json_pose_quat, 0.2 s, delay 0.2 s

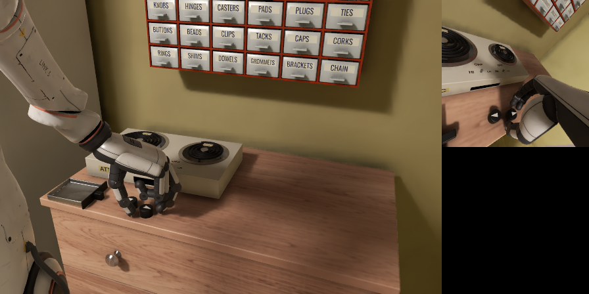R 412 236 27, 0 0 -100, 88 -47 0, 41, tips 21 35 176, 33 98 178, 9 98 178, -14 57 94, -31 56 85. Base. Camera 7 -363 505, 66 61 -43, 68 -74 0
{"arm": {"position": [0.412, 0.236, 0.027], "rotation": [0.001, 0.858, 0.514, 0.002], "gripper": 0.041, "thumb": [0.021, 0.035, 0.176], "index": [0.033, 0.098, 0.178], "middle": [0.009, 0.098, 0.178], "ring": [-0.014, 0.057, 0.094], "little": [-0.031, 0.056, 0.085]}, "base": [0.000, 0.000, 0.000]}

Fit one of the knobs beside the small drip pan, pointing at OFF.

{"arm": {"position": [0.413, 0.236, 0.024], "gripper": 0.039, "thumb": [0.021, 0.037, 0.176], "index": [0.033, 0.095, 0.178], "middle": [0.009, 0.095, 0.178], "little": [-0.030, 0.055, 0.085]}}
